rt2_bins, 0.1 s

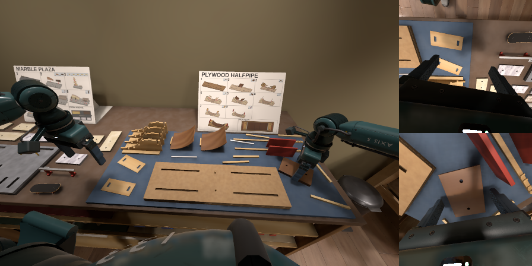R 530 -264 900, -1 0 -100, 93 -37 0, 102. L 305 444 1013, 0 0 -100, 0 100 0, 110. Base. Head 15 41. Camera 111 21 1374, 72 19 -66, 25 -97 0

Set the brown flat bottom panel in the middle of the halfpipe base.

0 128 128 125 128 128 128 19 128 128 128 128 128 128 0 128 128 128 128 128
